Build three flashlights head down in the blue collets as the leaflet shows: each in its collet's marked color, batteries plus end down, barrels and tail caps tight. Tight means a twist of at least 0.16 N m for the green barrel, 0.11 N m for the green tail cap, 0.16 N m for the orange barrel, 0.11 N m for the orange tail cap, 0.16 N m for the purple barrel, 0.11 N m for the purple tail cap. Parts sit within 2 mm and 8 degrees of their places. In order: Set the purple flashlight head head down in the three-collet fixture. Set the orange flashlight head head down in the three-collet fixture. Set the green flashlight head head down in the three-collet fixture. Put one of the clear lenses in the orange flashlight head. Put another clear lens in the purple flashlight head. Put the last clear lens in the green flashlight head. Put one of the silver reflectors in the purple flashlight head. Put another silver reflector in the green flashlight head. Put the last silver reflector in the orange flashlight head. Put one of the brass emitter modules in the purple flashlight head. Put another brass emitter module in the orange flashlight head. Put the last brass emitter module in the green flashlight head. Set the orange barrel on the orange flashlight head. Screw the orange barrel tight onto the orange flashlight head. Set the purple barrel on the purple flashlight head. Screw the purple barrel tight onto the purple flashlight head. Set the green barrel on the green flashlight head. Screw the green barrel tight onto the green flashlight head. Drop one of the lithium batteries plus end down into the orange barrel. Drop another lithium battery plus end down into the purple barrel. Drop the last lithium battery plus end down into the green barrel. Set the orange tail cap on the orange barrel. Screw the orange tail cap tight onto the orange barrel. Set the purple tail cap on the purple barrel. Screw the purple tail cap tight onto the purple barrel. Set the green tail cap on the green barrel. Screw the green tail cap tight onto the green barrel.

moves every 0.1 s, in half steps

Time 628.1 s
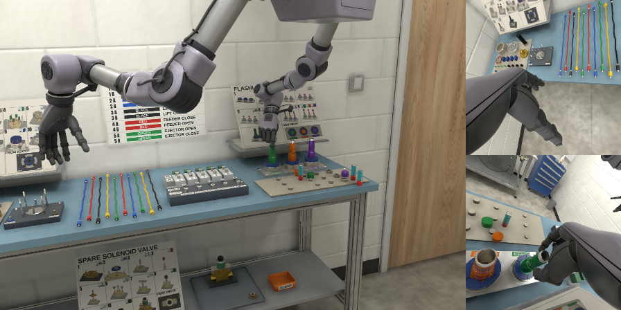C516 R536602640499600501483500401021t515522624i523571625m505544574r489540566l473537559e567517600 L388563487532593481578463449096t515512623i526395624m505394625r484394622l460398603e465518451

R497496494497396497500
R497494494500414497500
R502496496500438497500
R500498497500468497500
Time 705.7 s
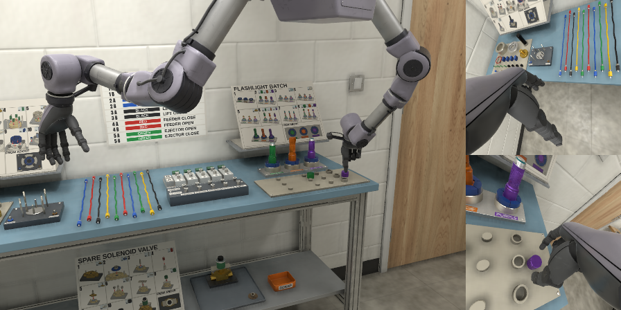C516 R609620615500600500531500595032t515514624i523579625m505544574r489540566l473538559e634515544 L388563487532593481578463449096t515512623i526395624m505394625r484394622l460398603e465518450

R501510501t501505500i500497500
R501520504t501506500i500496500
R500526503i499496500
R499526501t500504500i500496500
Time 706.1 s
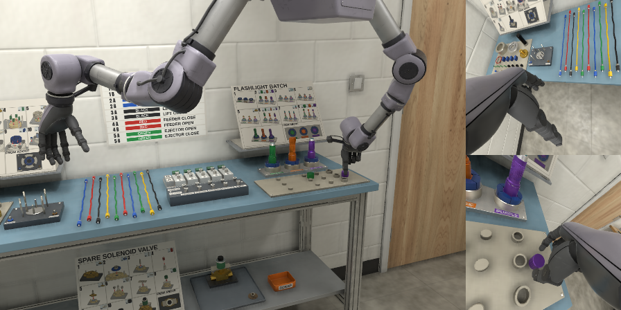C516 R609624615500600500531500595024t515520624i523574625m505544574r489540566l473538559e632517545 L388563487532593481578463449096t515512623i526395624m505394625r484394622l460398603e465518450

R500518497i500496500
Rt500503500i500496500
R500500500t500503500i500496500
Rt500503500i500496500
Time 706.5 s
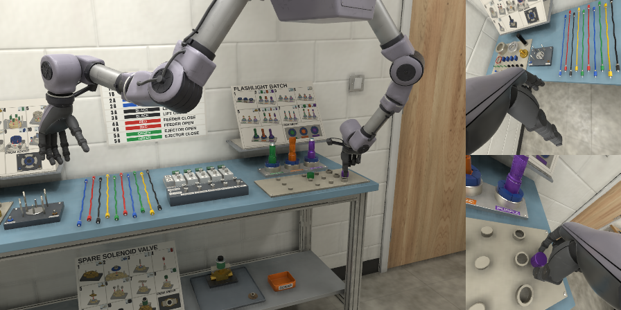C516 R609626615500600500531500595018t515523624i522569625m505544574r489540566l473538559e630518545 L388563487532593481578463449096t515512623i526395624m505394625r484394622l460398603e465518450

Rt500504500i500496500
Rt500504500i500496500
Rt500504500i500496500
R500498500t500502500i500498500
R501484499t500506498i499494498m500500498r500500498l500500499
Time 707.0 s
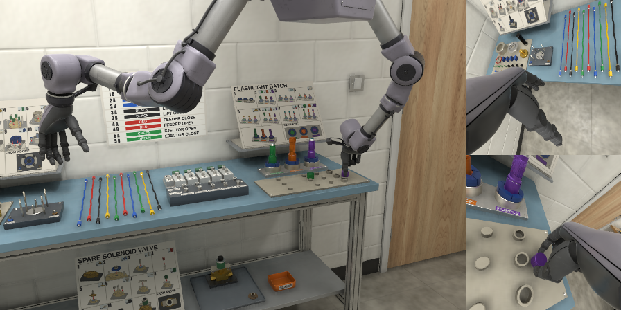C516 R609625615500600500531500595014t515526625i522567626m505544574r489540566l473538559e631518545 L388563487532593481578463449096t515512623i526395624m505394625r484394622l460398603e465518450

R501468501500498500500t501510497i499490497m500500497r500500497l500500497
R494442511500492500500t501510497m500500497r500500497
R485424522501484499500t502511498i499490497m500500497r500500497l500500498
R476428536500474500500m500500497r500500497l500500498
